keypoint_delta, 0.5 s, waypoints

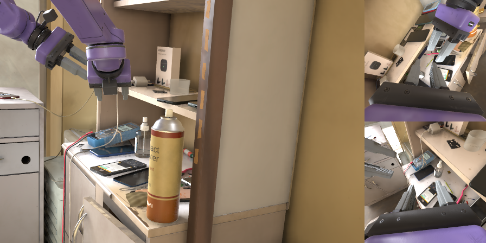R -166 134 979, -5 58 81, 99 -9 13, 52. L -236 80 1011, 87 49 4, -34 66 -66, 28. Camera 350, 1 19 98, 100 -7 0

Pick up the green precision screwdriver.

R491532516525481522527495494 L481610460546373571490395574
